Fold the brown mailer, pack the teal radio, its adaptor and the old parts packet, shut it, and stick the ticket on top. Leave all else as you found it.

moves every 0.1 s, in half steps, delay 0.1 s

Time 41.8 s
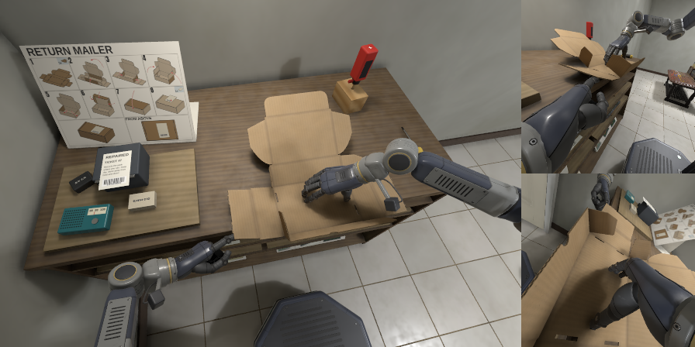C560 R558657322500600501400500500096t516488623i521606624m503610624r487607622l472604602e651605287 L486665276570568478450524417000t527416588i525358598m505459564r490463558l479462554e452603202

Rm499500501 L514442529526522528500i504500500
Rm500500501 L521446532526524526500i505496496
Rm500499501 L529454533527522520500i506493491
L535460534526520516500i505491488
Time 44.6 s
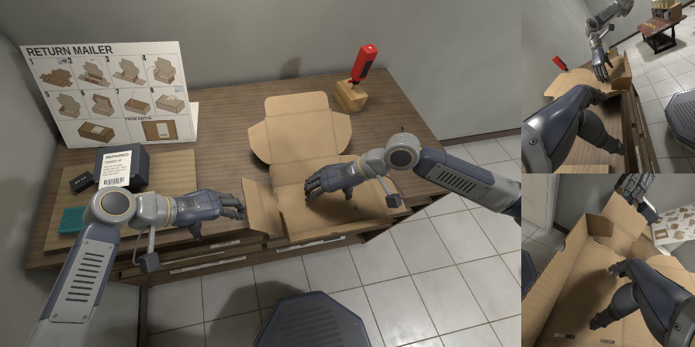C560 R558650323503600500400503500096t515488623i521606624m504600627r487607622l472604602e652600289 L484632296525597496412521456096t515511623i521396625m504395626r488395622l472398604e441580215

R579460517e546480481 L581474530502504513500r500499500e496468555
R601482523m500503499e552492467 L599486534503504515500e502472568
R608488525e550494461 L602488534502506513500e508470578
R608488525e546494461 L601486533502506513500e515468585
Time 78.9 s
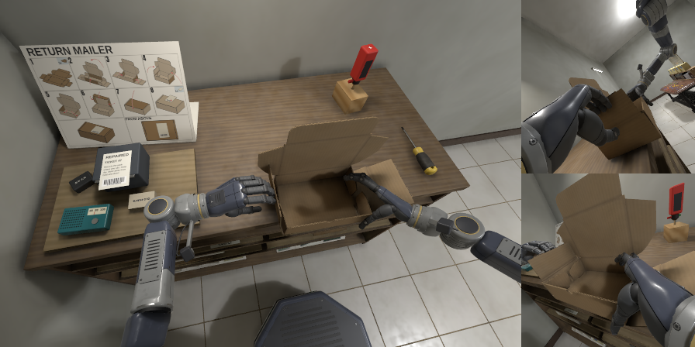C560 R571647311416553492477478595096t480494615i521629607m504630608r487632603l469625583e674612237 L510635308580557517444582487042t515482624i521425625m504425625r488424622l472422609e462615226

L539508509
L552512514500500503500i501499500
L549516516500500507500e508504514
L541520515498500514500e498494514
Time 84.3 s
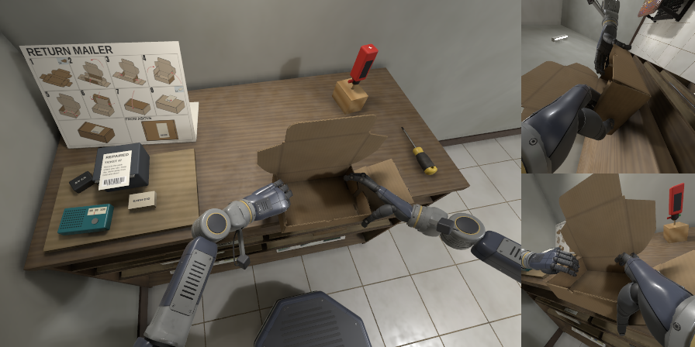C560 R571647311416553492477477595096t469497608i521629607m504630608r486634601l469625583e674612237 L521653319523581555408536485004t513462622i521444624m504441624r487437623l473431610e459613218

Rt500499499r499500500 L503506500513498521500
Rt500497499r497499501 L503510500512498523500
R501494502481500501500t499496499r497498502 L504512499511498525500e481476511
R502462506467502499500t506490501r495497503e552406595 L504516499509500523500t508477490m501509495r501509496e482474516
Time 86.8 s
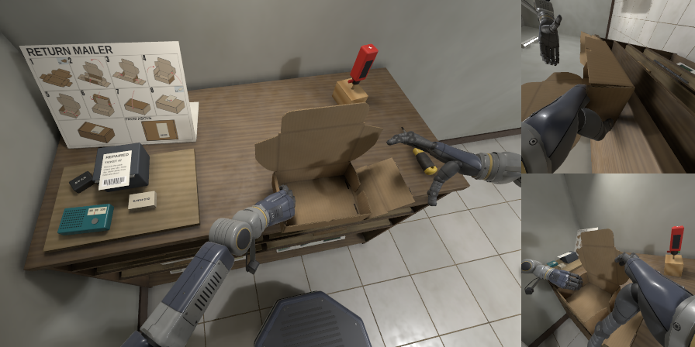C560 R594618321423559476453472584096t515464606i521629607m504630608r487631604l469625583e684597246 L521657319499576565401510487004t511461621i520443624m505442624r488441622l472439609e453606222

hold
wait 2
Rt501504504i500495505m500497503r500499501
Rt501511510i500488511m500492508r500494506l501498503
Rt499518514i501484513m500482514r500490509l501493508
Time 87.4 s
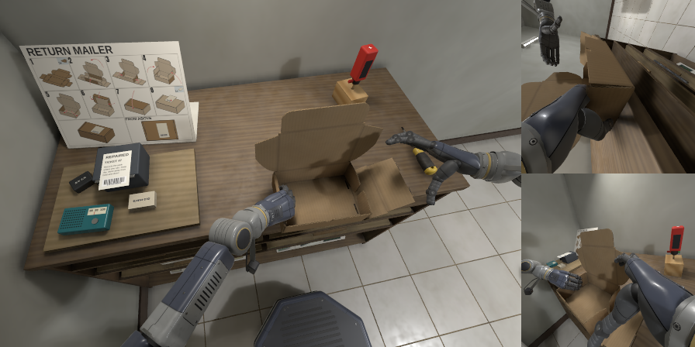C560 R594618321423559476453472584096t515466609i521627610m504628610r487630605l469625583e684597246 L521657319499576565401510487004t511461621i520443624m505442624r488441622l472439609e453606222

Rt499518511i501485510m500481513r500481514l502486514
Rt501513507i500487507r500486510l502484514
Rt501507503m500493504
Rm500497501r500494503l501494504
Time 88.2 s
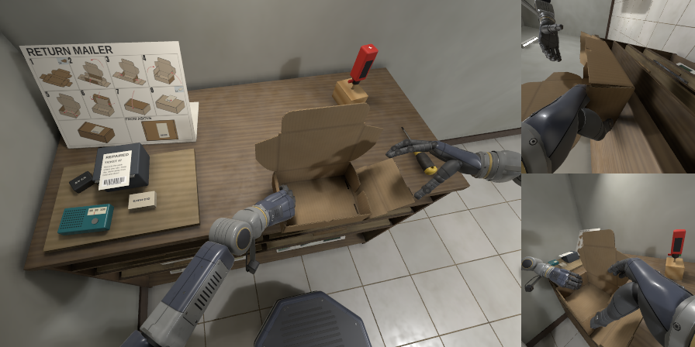C560 R595618322424561476448466579093t515492624i521598625m504602625r488602622l472602604e683598246 L521657319499576565401509487004t510461621i521443624m505442624r487441622l472439609e453606222

R549510513563456501500t499513500i500487500m500488500r500488500e474528532 L501494504
R558524512563456501500t500512500i500488500m500488500r500487500l500491503e477520539 L500488503
R567542510562456500500t500511500i500489500m500488500r500488500l500484503e478510548
R573556511560458501500t500511500i500495500m500488500r500488500l500484502e479500555 Lt500497499i500501499
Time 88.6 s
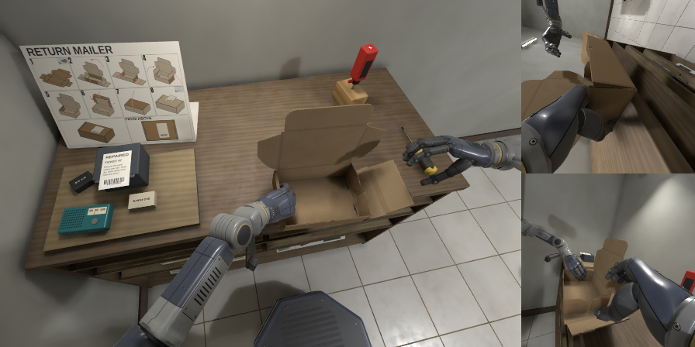C560 R608622325430570483430438536059t515509624i521581625m504586625r488585621l472590608e678604252 L521656320499577564401509488008t511464622i520441624m505440624r487439622l472438609e453605223

R572568514554460500500t500501500i500499500m499500500r500494500l500493500e478494561 L500498497t505503502i500498501m500499501r500503500l501503500
R564580513542470499500t501511499i500493499m500498500r500496500l500497500e477494559 Lt505499501i500500501r500504500
R549592509522482499500t500503500i500498500m500496500e471502551 Lt504494499i500502500m500501500
R520588500507492500500m500495500e470512537 Lt502494498i500502499r500502499
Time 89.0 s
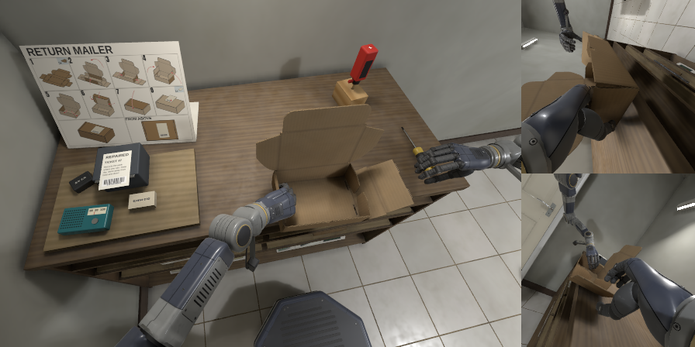C560 R622638329433573492427432494042t516519624i521574625m504580625r488577622l472579609e674604263 L521655320499576565401509488011t515466623i520441625m504439625r487442622l473440609e453605222

R475566493502498503500t500506499i500497500m500498500e472522516 Lt501496500r500503499
R449534491501500504500t500499500i500501500m500499500e478524501 Lt500499500r500502499
R443502490499500506500i500501500e487520492 Lt500500501i500500501
R446478490497500510500e493516488 Lt500501500i500499501m500499500
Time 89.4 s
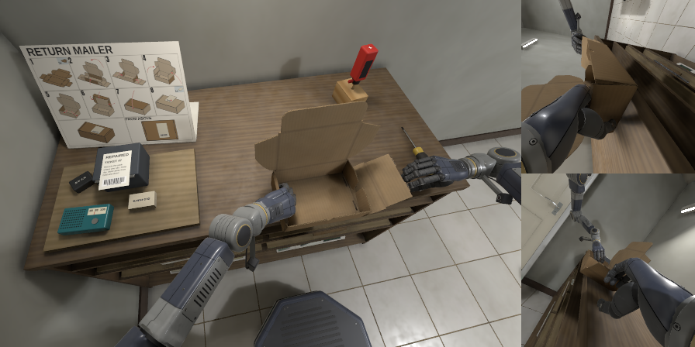C560 R617649328430571492429430492038t515521624i521574625m504575625r488576622l472578609e668608267 L521655320499576565401509488009t515465624i521441624m505441625r487442622l473441609e453605222

R451464491498500514500
R451458491499500516500 Lm500500501
R449460491499502516500 L500498497
R445468489498500514500 Lr500501500
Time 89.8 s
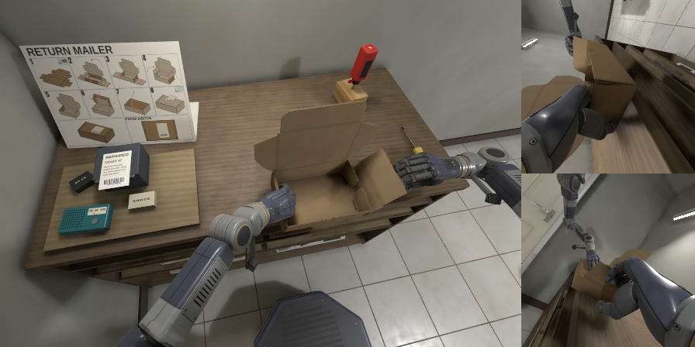C560 R605641326423564491437423492041t515519624i521575625m504575625r488576622l472578609e666612264 L521655320499576565401509488011t515466624i521441625m505440625r487443622l473441609e453605222

R441474486498500511500e488514494
R437480484499500508500e488514494
R437490484e485516493
R439502488m500501500e483516497
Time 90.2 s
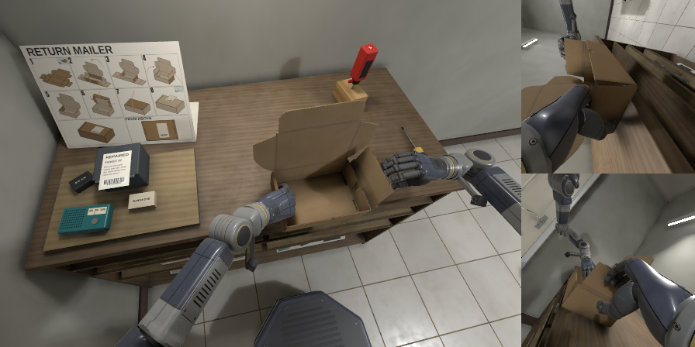C560 R590636323419558490443418494041t515519624i521574625m504575625r488576622l472578609e663616261 L521655320499576565401509488011t515466624i521441625m505441625r487443622l473441609e453605222

R445512493502500499500e484512505
R452518495501500492500i500501500e489504508
R462518498503502480500e500494510 Lt500499500
R472518498509502471500e510486510 Lt501500500i500498500m499498500r500495500l500495500
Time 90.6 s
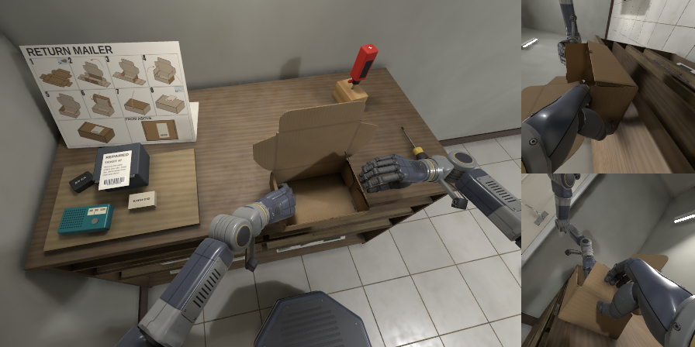C560 R581639323422561490439421493041t515519624i521575625m504576625r488576622l472578609e661618262 L521655320499576565401509488013t515468624i521441625m505441625r487443622l473441609e453605222

R480514500515502469500e516482508
R484512502518502470500e518482507 Lt501499500m500498500
R487512502520504470500e519480506
R488512501524504472500
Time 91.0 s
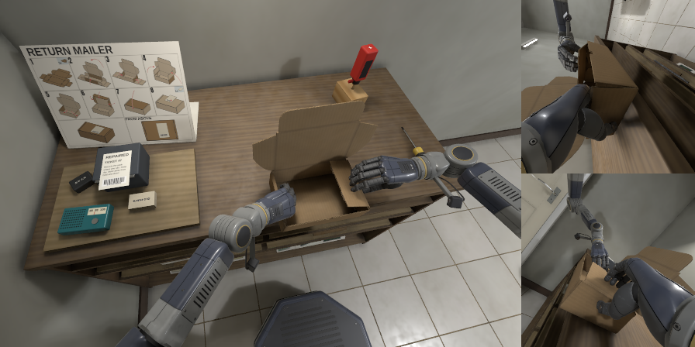C560 R577643324440580501421440485042t515519624i521576625m504576625r488576622l472578609e665613264 L521655320499576565401509488016t515470625i521439625m504438626r487438622l473436609e453605222

R491510501526504474500 Lt501498500
R492512503527506476500 Lt501497500
R492514503529508476500
R494516502530508480500i500497500
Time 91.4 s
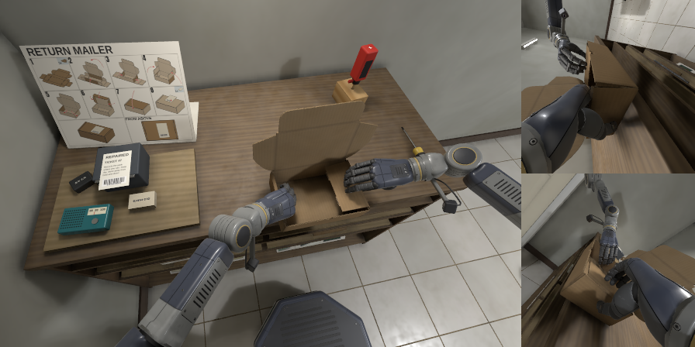C560 R575645325454587517412457479043t515519624i521577625m504576625r488576622l472578609e667611264 L521655320499576565401509488016t515469625i521439625m504438626r487438622l473436609e453605222

R495516504531508482500e513490491 Lt501497499
R495518504531508482500e512490493
R495520504533508484500i500497500e510496490
R498516504526508488500i500497500
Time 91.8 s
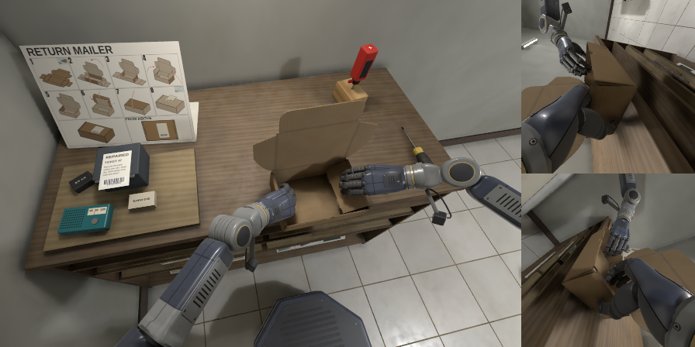C560 R574649327469585543405477477042t515518624i521576625m504576625r488576622l472578609e670609261 L521655320499576565401509488013t516467624i521439625m504438626r487438622l473436609e453605222

R498508501514504495500 Lt500501500
Ri500497500
R502502499 Lt499501500
hold
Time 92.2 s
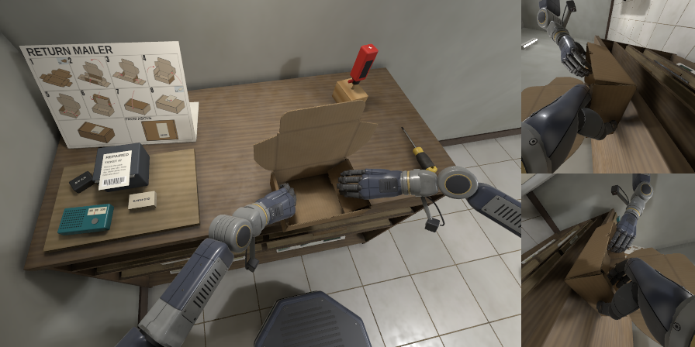C560 R574650327471583549405480477042t515518624i521575625m504576625r488576622l472578609e671609260 L521655320499576565401509488014t515467624i521439625m504438626r487438622l473436609e453605222

R500504507500500497500i500499500m500495500r500495500l500496500
R499506526500502493500
R499508533499504488500m500495500r500495500l500496500
R501510519501504487500m500495500r500495500l500495500
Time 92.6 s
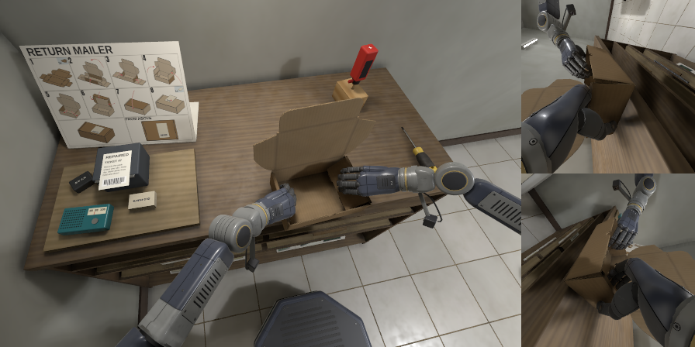C560 R574650331475583549404484478040t515518624i521576626m504571625r488571622l472574609e670608263 L521655320499576565401509488014t515468624i521439625m504438626r487438622l473436609e453605222

R505508506502502489500t500505500i500497500m500499500r500497500
R506508501502502489500t500508499i500496499m500499499
R507508500501504487500t500508499i500495499m500498499r500498500l500498500e501480522
R506508501501504487500t500506499m500497499l500498500
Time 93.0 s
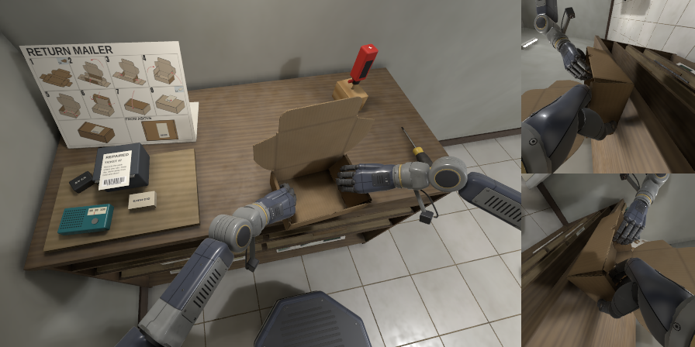C560 R575653333485585550402494481032t515524624i521573625m504570625r488567622l472570609e670604269 L521655320499576565401509488015t515468624i521438625m504438626r487438622l473436609e453605222

R506506501500502490500i500496500m500497500r500498500l500498500 Li501500500
R507506500t500503500i500496500m500497500r500498500l500498500
R507504500t500504500i500496500m500497500l500498500
R506502498t500505499i500495499m500496500r500498500l500498500 Li500501500
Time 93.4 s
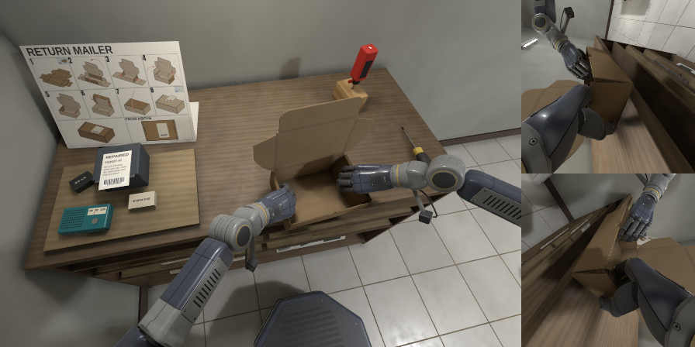C560 R576654333489586550402498481025t515528623i521570625m504568625r488565622l472567609e670602271 L521655320499576565401509488015t515468624i521438625m504438626r487438622l473436609e453605222

R504502499t501506499i500494499m500495500r500497500l500497500
Rt501506498i500494499m500495499r500497500
R503500498499500506500t501507498i500494499m500495499r500498499l500498500
R506498498496500518500t501508498i500494499m500495499r500497499l500498500
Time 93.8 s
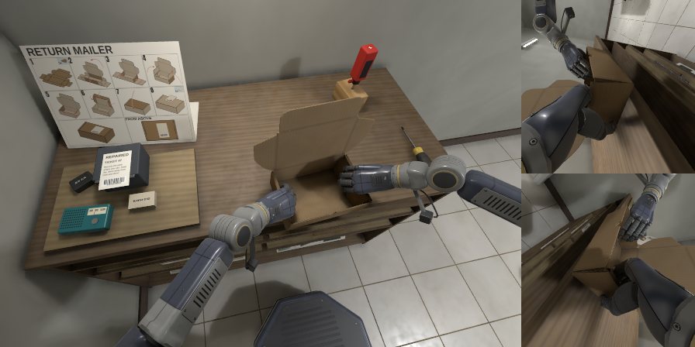C560 R577654333487586550402496481019t515532623i521566625m504565625r487563622l472564609e670603270 L521655320499576565401509488015t515468624i521438626m504438626r487438622l473436609e453605222

R507496500494502529500t501509498i500494499m500494499
R507496502492502533500t501511497i500493498r500498499 Li499502499
R507496502493500535500t502512497m501493498r500497499l501498500
R507494502493500535500t502514496i499494499m501492497
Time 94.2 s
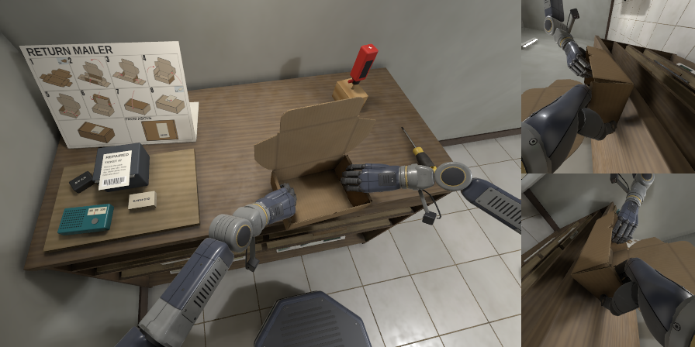C560 R577654333468583545405474482017t514532623i521563624m504564626r487565622l472565610e668612260 L521655320499576565401509488015t515468624i521438625m504438626r487438622l473436609e453605222

R507494502496502528500t503515495l500496499e481534467
R504496502499502516500t503517495r501495498
Rt504518494 Li500503500m500501499r501500500
Rt504519494i500495498
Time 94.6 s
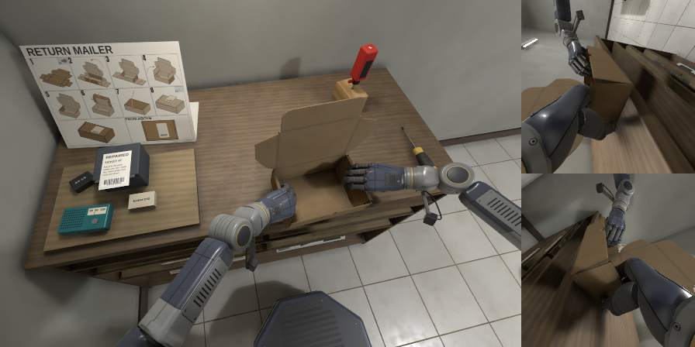C560 R578653333458580543409463482016t514532623i520562625m505563626r488565622l473567610e666616256 L521655320499576565401509488015t515468624i520438625m504438625r487438622l473436609e453605223

Rt505520493i500494498m500492497
Rt505521493 Li501503499
R501496502t505522492i500494498l499493499 Lm499501500
R501496502499504506500t505523492i500493498
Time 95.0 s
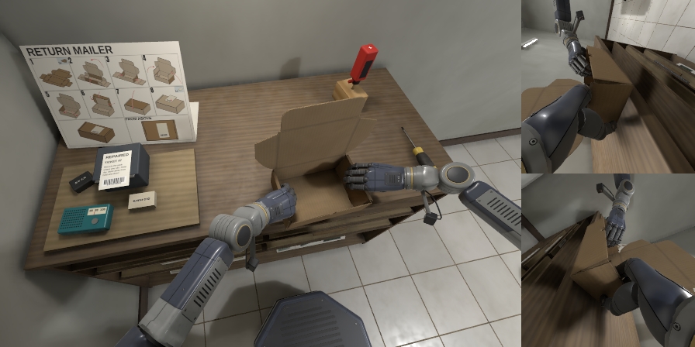C560 R578653333459580543409463482015t514532623i521562624m504563626r488565622l473567610e666616256 L521655320499576565401509488015t515468624i521438626m504438625r488438622l473436609e453605223

Rt505524491m500491496
Rt504516495i500495499m500494498r500496499l499495499
Rt501504499i500499500m500499500r500499500l500499500
Rt500499500i500502500m500501500r500501500l500501500
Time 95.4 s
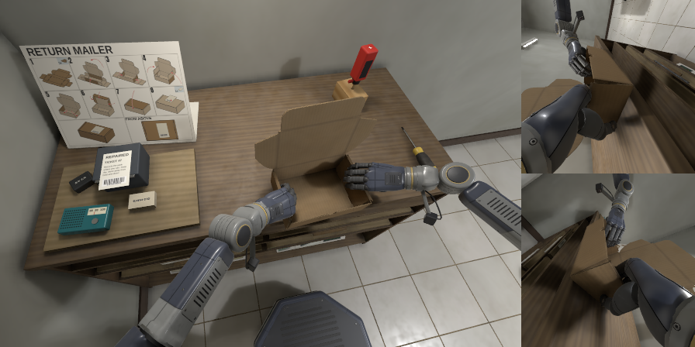C560 R578653333458580543409462482015t514532623i521561625m504563626r488566622l473567610e666616256 L521655320499576565401509488014t515468624i522438626m503438625r488438622l473436609e453605223

Rt500499500m500501500r500501500 Li499502499m501501499
Lm501501500
hold
R502498499502502496500m500499499 Li500503499
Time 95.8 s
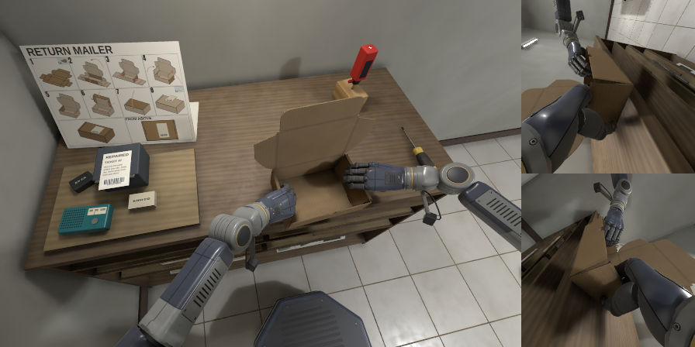C560 R577653333458580543410461483020t514530623i521564625m504566627r488568622l473569610e666617255 L521655320499576565401509488014t515468624i521438625m504438625r488438622l473436609e453605222

R497500500504500482500r500499499
R493502498505500469500m500498499
R492502496506500464500i499498499r500499499e525436561 Lm500501499
R491502494506500464500e518432569
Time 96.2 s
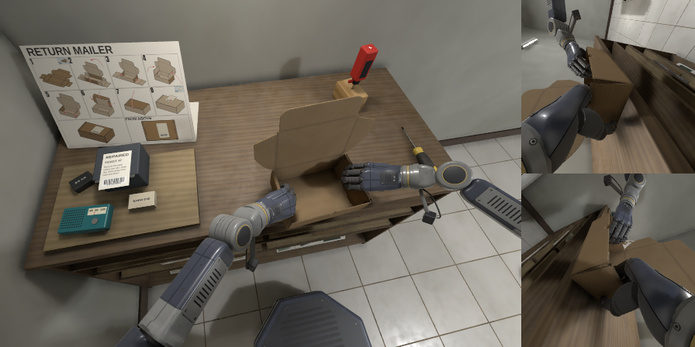C560 R577654333474585546404480482020t514530623i521564625m504565626r488567621l473568610e670608264 L521655320499576565401509488014t515468624i521439625m504439625r488438622l473436609e453605222

R489504495507500465500t501501499e505438568
R492502496508500470500t501502499r500500501e494452556 Li500502500
R496500498504500482500e494474532
R499500498t501499501i501502501m500499500r500495500l500496499 Lm500499501
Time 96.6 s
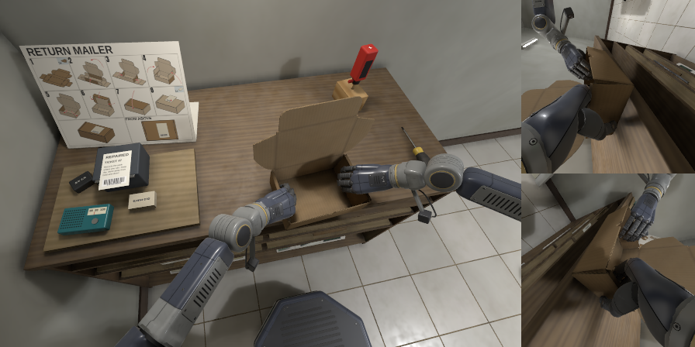C560 R576654333492587549402501482019t514529623i520564624m504564626r488567622l473568610e670598274 L521655320499576565401509488014t515468624i521439625m504439625r488438622l473436609e453605222

Rt501502500i501500500m500498499r500494499l500494499
Rt501506499i500498500m500497499
Rt501505499i500498500
Rr500498500l500498500
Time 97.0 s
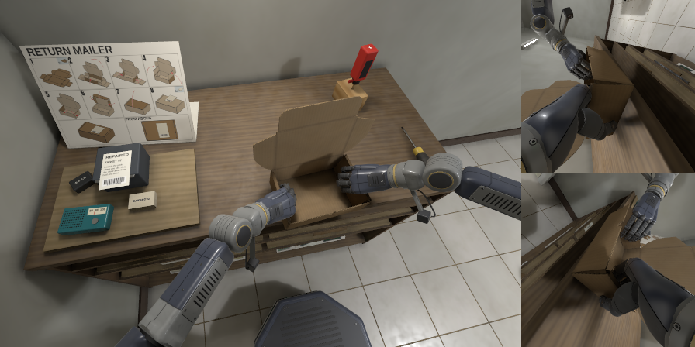C560 R576654333493587549402502482019t515530623i521564625m504564625r488562621l473563609e670597275 L521655320499576565401509488014t515468624i521439625m504438626r488438622l473436609e453605222

R502498496t500502500r500497500
R502498493t500501500i500499500r500499500
Ri500500499
Rt500500501i500501500m500499500
R502498499t500499500 Li499501499
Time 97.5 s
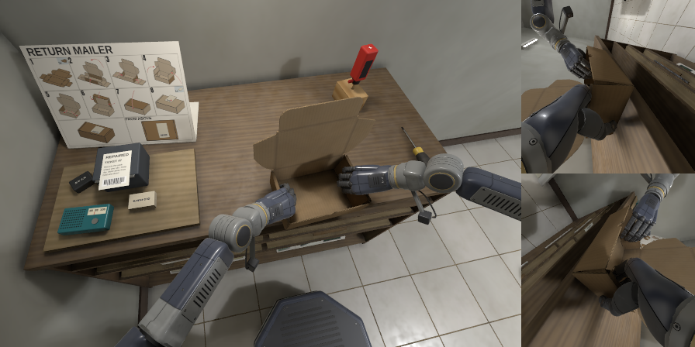C560 R576654333492587549402502482019t515530624i521565625m504563625r487561622l473561609e670597275 L521655320499576565401509488014t515468624i521439626m504438626r488438622l473436609e453605222

Rt500499500
hold
hold
Rt501502500i500499500m500498499
R504498499t502513497i500493498m500495498r500498499 Li501502500
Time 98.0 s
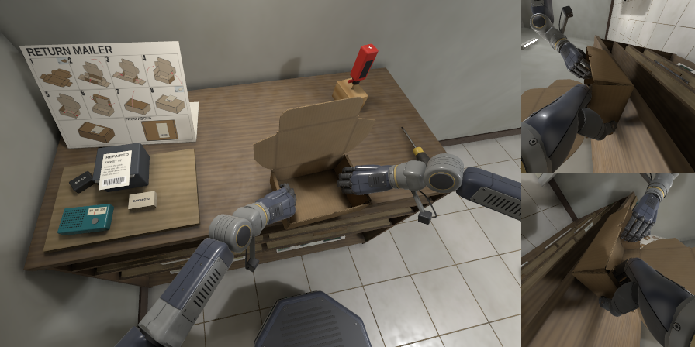C560 R576654333492587549402502482021t515528624i521566625m504564626r487561622l473561609e670597275 L521655320499576565401509488015t515468624i520438625m504438626r488438622l473436609e453605222

R507498500t503524492i499487496m500492497r500496499
R507498500t503530487i499483494m500489496r501495498
Rr501494498 Li500503499
R502500499500500503500t503527488i500484495m501488496l500498500
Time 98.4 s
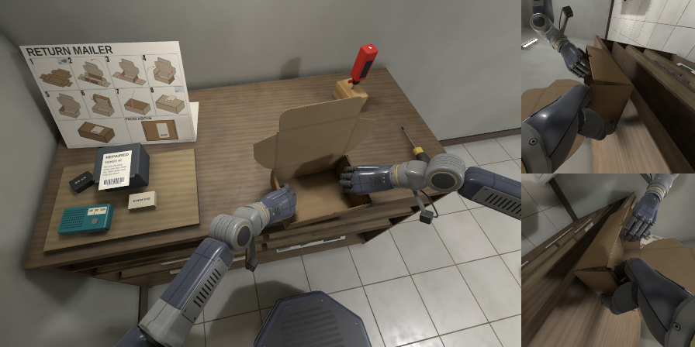C560 R577654333492587549402502482012t515535623i521562624m504562625r487561621l473561609e671597274 L521655320499576565401509488015t515468624i521438626m504438626r488438622l473436609e453605222

R502498499496500515500t503521491m501489496r500494498l500497500
R504496499494502529500t503522490i499487495r500493498l500497500
R507494500494502536500t503524489i499487495m500488495
R507494500496502538500t503525489i499486495l500497499
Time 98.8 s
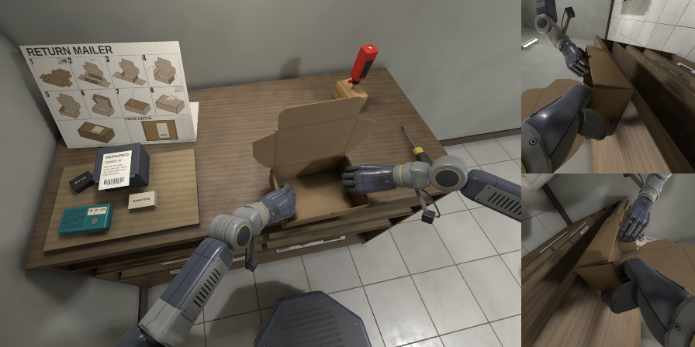C560 R577654333480586547402488482003t516539622i520558624m505558625r487559621l473560610e672604266 L521655320499576565401509488014t515468624i521439625m504438626r488438622l473436609e453605222

R507494500494502536500
R506494501494502536500e476550453 Li500502500
R504494502496502525500i500488495r501492497
Lr499500499
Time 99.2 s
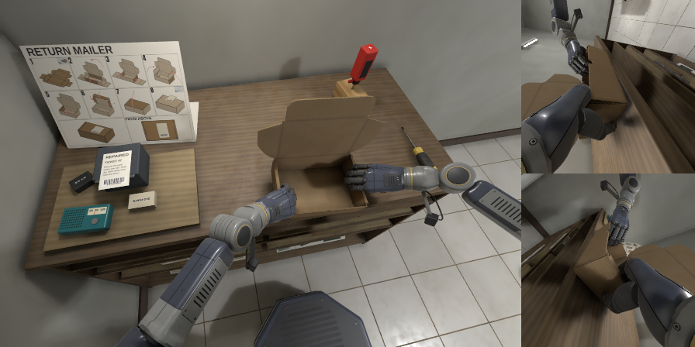C560 R578653332459580543409463482004t514538622i520556624m504557625r487560622l473565610e668613257 L521655320499576565401509488014t515468624i521439625m504438626r488438622l473436609e453605223

hold
hold
Rt502514495i499495498m500495498r500496498l500496499 Li500501500r500501500
Rt499500500i499500500m500499500r499500500l500501500
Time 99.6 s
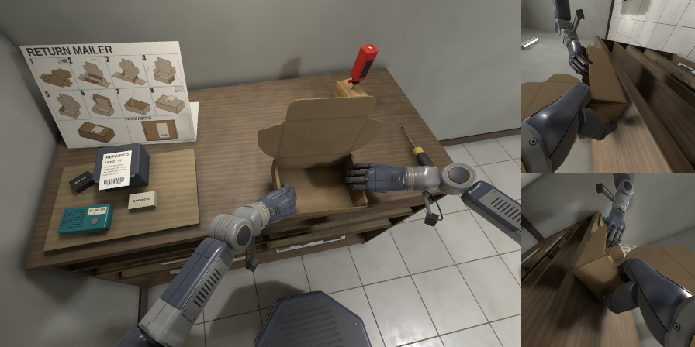C560 R578653333459580543409463482004t514537622i521556624m504557625r487560622l473565610e668613257 L521655320499576565401509488014t515468624i521439625m504438626r487437621l473436609e453605223

Rt500498500i500501500m500501500r500501500l500501500
Rt500497500i501502500m500503499r500502500l500502500
Rt501497500i501504500m500504499r501503500l500502500 Lm500501499
Rt501495500i500506500m500507499r500505499l499504499 Lr501502500
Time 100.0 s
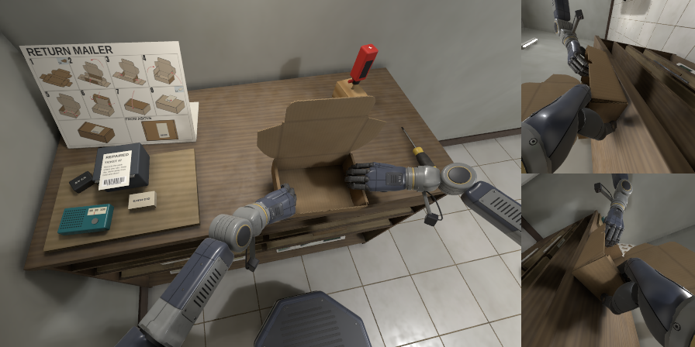C560 R578653333458580543409462483009t514534623i521558624m504560626r487563622l474568610e668614257 L521655320499576565401509488015t515468624i521439626m504438626r487437621l473436609e453605222

Rt501495501i500506501m500505500r500504499
Rr500502499l498500499 Li500501499
R498500497501500492500t500498501l499497499
R495502496503500478500r500499500l499496500 Li500500499
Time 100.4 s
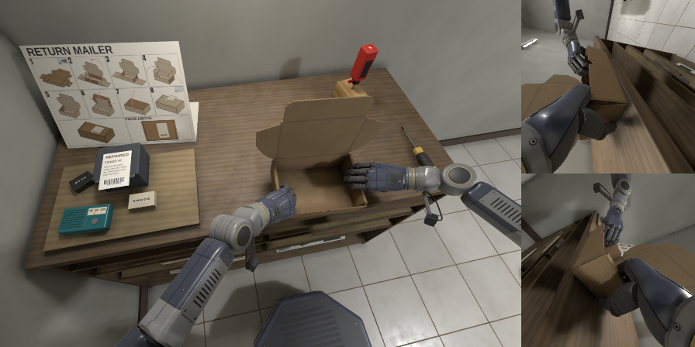C560 R578653333458580543409461483021t515529624i522565625m504566625r487567621l473572609e668614256 L521655320499576565401509488014t515468624i521439625m504438625r488438622l473436609e453605222

R492502496505500466500i499501500
R490502497506500464500l499497500 Lr500499500
R490502497508500464500l500499500
R489502495508498464500e499428573
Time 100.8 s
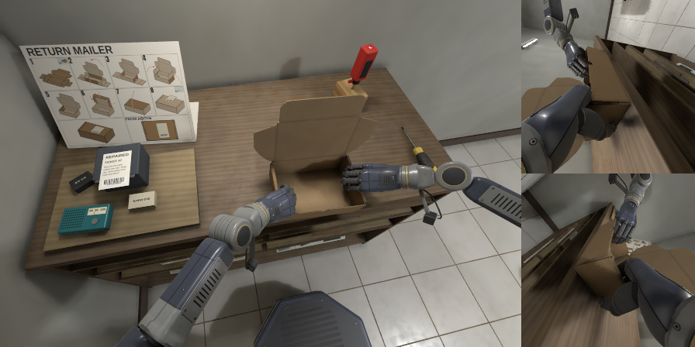C560 R577654333476586546403482482023t515528624i521566625m504566625r487566621l472568609e672603267 L521655320499576565401509488016t515469624i521438625m504438625r488439622l473436609e453605222

R492500496506500474500l500501500e491446556 Li499502500
Lt501499500
R500498497500500497500
Lt501498500i500502500
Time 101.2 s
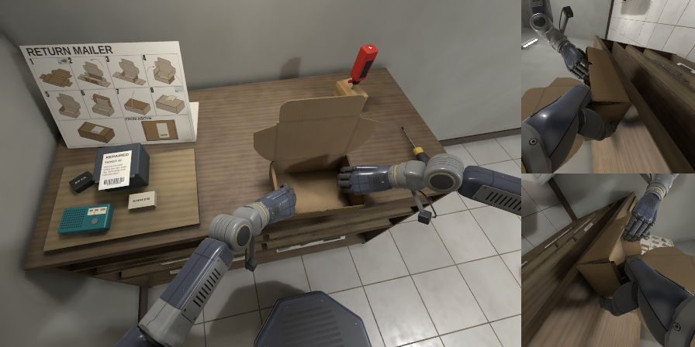C560 R576654333492587549402501482023t515528624i521566625m504566625r487566621l472568609e671592277 L521655320499576565401509488016t515469624i520438625m504438625r488438622l473436609e453605222

hold
hold
R502500499t500504500i500495500m500495500r500495500l500495500 Lt500497499
R504500499 Lt500496499
R506500498t500504500i500495500m500495500r500495500l500495500 Li501502500
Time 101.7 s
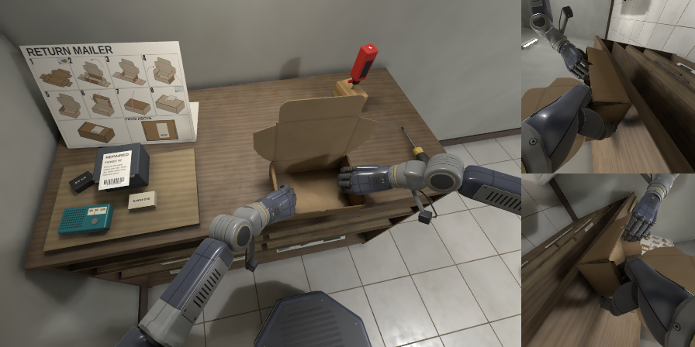C560 R576654333492587549402502482018t515530624i521563625m504563625r487564621l472566609e671592277 L521655320499576565401509488016t515469625i521438626m504438625r488438622l473436609e453605222

R506498498t500503500i500495500m500495500r500495500l500495500
Rt500503500i501500500m500495500r500495500l500495500
R502498499500500503500t500503501m500499500r500495500l500495500 Li500502499
R504498499496500515500t500504500m500501499r500495500l500495500
